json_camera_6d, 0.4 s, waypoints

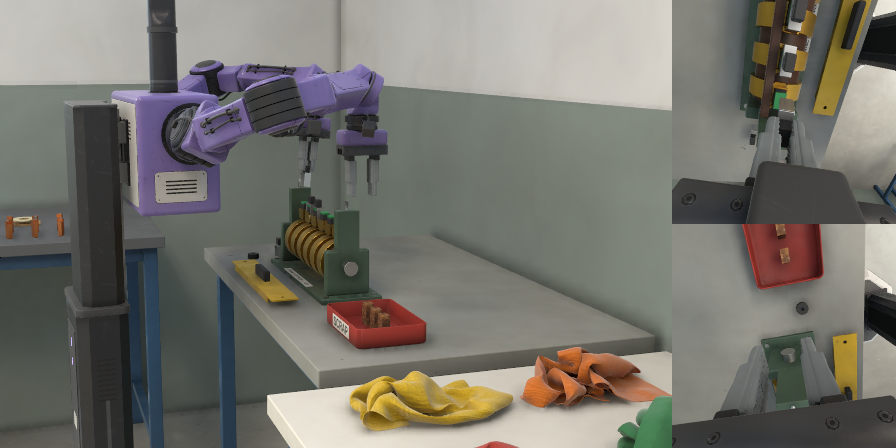R 53 -70 1975, 0 98 17, -95 6 -30, 34. L -74 -144 2412, -9 99 6, -95 -6 -32, 12. Base. Camera 1356, 0 -98 -17
{"right": {"position": [0.053, -0.070, 1.975], "rotation": [0.306, 0.164, -0.938, -0.952, 0.056, -0.301], "gripper": 0.034}, "left": {"position": [-0.074, -0.144, 2.412], "rotation": [0.313, 0.086, -0.946, -0.946, -0.065, -0.319], "gripper": 0.012}, "base": [0.000, 0.000, 0.000]}

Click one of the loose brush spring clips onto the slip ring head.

{"right": {"position": [0.054, -0.070, 1.976], "rotation": [0.306, 0.162, -0.938, -0.952, 0.052, -0.302], "gripper": 0.034}, "left": {"position": [-0.073, -0.111, 2.418], "rotation": [0.312, 0.090, -0.946, -0.947, -0.054, -0.317], "gripper": 0.000}, "base": [0.000, 0.000, -0.001]}
